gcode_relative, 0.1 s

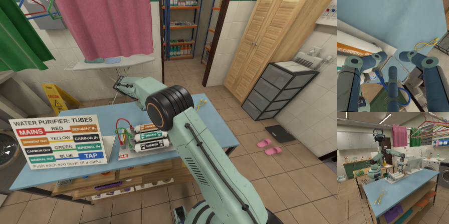R 601 187 172, 18 -51 -84, 9 -85 53, 27, tips 0 -21 146, 18 11 146, -18 11 146. Base. Head -12 46. Camera 50 194 687, 68 -14 -72, -20 -98 0

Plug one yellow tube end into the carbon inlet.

G91 G1 X19.4 Y-12.8 Z3.2 A-1.5 B-0.5 C3.1 S26.7
